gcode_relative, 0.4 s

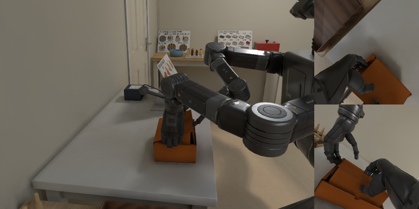R 477 15 930, 48 -1 -88, 88 -2 48, 38, tips 15 19 125, 21 72 125, 4 72 125, -12 73 121, -27 75 109. L 546 105 921, -2 -78 -62, -11 -61 78, 62, tips 15 -11 124, 20 -88 125, 3 -87 126, -12 -83 122, -28 -85 109. Base. Camera 492 924 1330, 11 -93 -35, -99 -12 -1

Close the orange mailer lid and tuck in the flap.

T1 G91 G1 X-1.1 Y0.1 Z-4.1 A-0.1 B-1.3 C0.1 S21.7
T1 M100 (thumb) -0.3 2.7 0.1
T2 G91 G1 X-2.0 Y1.8 Z-8.5 A0.1 B0.6 C0.3 S67.9
T2 M100 (index) 1.2 4.8 0.6
T2 M100 (middle) 1.5 1.6 0.3
